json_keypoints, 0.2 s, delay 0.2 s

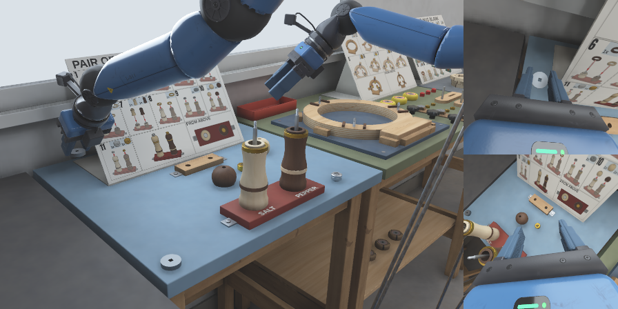R 529 -60 184, 46 54 -71, 76 -65 0, 70. L 735 342 87, 71 0 -71, -1 -100 0, 32. Base. Camera -141 687 422, 68 -63 -38, -67 -74 0
{"right": {"points": [474.3, -125.3, 268.4, 494.5, -31.2, 183.7, 563.4, -89.5, 183.5]}, "left": {"points": [650.0, 342.5, 171.9, 734.6, 315.9, 86.9, 734.9, 368.3, 86.9]}, "base": [0.0, 0.0, 0.000]}

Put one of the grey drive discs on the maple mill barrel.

{"right": {"points": [474.2, -125.4, 268.9, 494.4, -31.2, 184.3, 563.4, -89.5, 184.1]}, "left": {"points": [620.2, 336.8, 182.9, 702.0, 313.2, 97.7, 705.2, 333.0, 97.7]}, "base": [-0.1, 0.0, 0.000]}
